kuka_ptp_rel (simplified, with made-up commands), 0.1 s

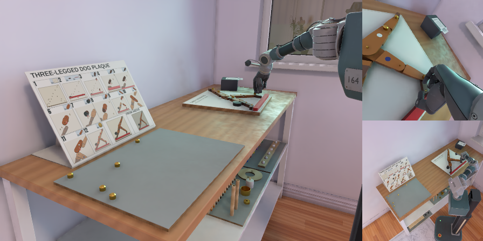R joints 81 132 -113 63 90 -43 40, -99 -810 43, 4 15 -99, -22 -96 -15, 11, tips 17 28 106, 18 63 107, 7 44 74, -10 40 66, -21 39 59. Torso joints 650. Base. Camera 702 527 368, -24 -92 -31, -97 26 0

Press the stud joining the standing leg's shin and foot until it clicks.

PTP_REL {A1 -1.44, A2 0.58, A3 1.51, A4 1.32, A5 -0.09, A6 -0.63, A7 0.65}
GRIP(13.5)
SET_index({index_x -0.1, index_y 1.1, index_z 0.6})
